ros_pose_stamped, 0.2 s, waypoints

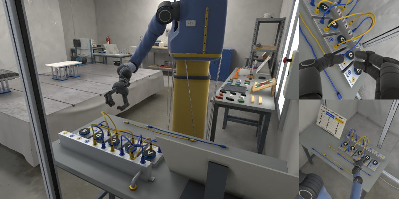R 628 -478 176, 81 -4 -58, 39 -70 60, 24, tips 0 -24 158, 15 23 160, -15 23 160. Base. Camera 1641 -108 605, -93 -15 -34, -16 99 0
pose: {position: {x: 0.6282, y: -0.4777, z: 0.1760}, orientation: {x: 0.824, y: 0.335, z: 0.415, w: 0.194}}
gripper: {position: 0.0242}
thumb: {thumb_x: 0.0000, thumb_y: -0.0240, thumb_z: 0.1583}
index: {index_x: 0.0152, index_y: 0.0227, index_z: 0.1603}
middle: {middle_x: -0.0152, middle_y: 0.0227, middle_z: 0.1600}
base: {forward: 0.0000, left: 0.0000, turn_left: 0.000}

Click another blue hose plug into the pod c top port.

pose: {position: {x: 0.6022, y: -0.4393, z: 0.1708}, orientation: {x: 0.833, y: 0.364, z: 0.344, w: 0.233}}
gripper: {position: 0.0245}
thumb: {thumb_x: 0.0000, thumb_y: -0.0245, thumb_z: 0.1584}
index: {index_x: 0.0152, index_y: 0.0225, index_z: 0.1599}
middle: {middle_x: -0.0152, middle_y: 0.0228, middle_z: 0.1597}
